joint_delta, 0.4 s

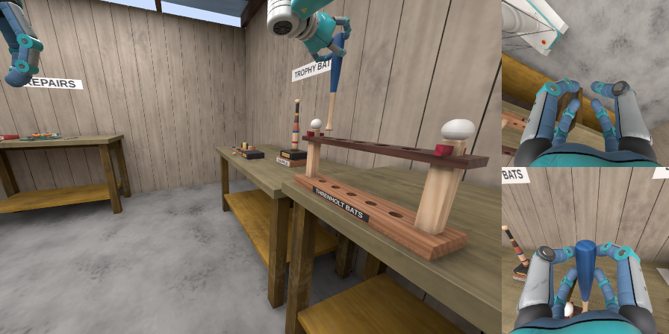R joints 119 33 -121 49 -124 92 53, 681 -377 434, 39 -91 -12, -68 -20 -71, 38, tips 0 -25 123, 27 0 123, 0 26 122, -25 0 123. L joints 102 64 -71 97 -71 99 147, 465 232 289, 3 -1 -100, -1 100 -1, 28, tips 0 20 123, 21 0 123, 0 -21 123, -21 0 123. Torso joints 396. Base. Head -12 15. Camera 169 -20 236, 94 -20 -26, -21 -98 0

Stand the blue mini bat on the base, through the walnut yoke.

R474497502518502504529485t500511495i486501495m496486494r513501495 L500500500500500500500501t500500501i500500500m500500500r500500500
